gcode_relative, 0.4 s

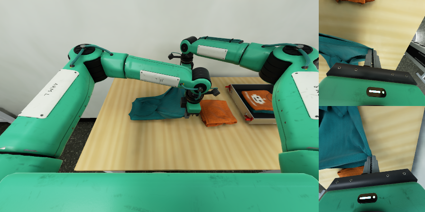R 724 -154 154, 0 0 -100, 100 -2 0, 2. L 434 -136 149, 0 1 -100, -100 2 0, 3. Base. Head 0 50. Camera 133 -1 584, 64 0 -77, 0 -100 0

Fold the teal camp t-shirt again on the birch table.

T1 G91 G1 X0.1 Y-10.9 Z-18.3 A0.0 B0.0 C0.0 S0.0
T2 G91 G1 X0.2 Y-12.2 Z-16.9 A-0.5 B-0.1 C0.4 S0.0
